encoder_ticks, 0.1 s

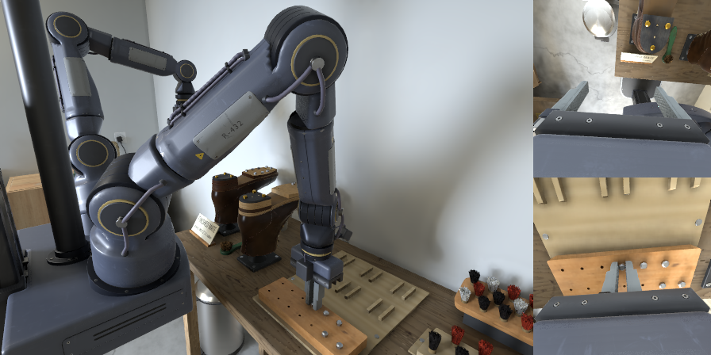R joints 30 39 8 117 -57 28 28, 375 -323 37, 0 0 -100, -1 -100 0, 11. L joints -6 1 -1 107 -21 75 11, 363 257 341, 0 0 -100, 0 -100 0, 110. Torso joints 581. Base. Camera -43 -671 473, 61 75 -27, 78 -63 0
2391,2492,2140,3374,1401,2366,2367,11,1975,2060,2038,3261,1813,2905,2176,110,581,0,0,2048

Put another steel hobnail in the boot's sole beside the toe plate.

2394,2484,2147,3374,1409,2374,2359,0,1975,2059,2037,3262,1813,2905,2176,110,581,0,0,2048
